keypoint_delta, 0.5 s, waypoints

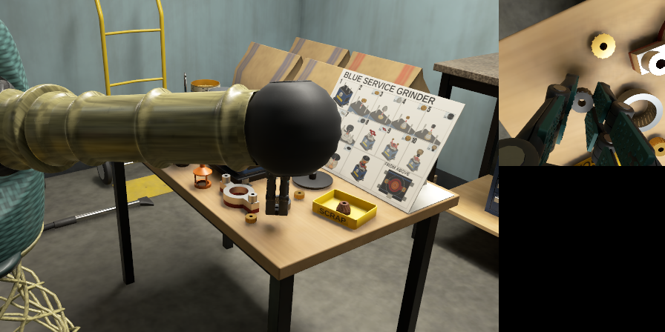R 78 555 1005, 1 100 0, 8 0 100, 20. Base. Camera 611, 1 41 91, 100 -2 0

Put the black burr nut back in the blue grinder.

R470373603523500510480501491 B500500500
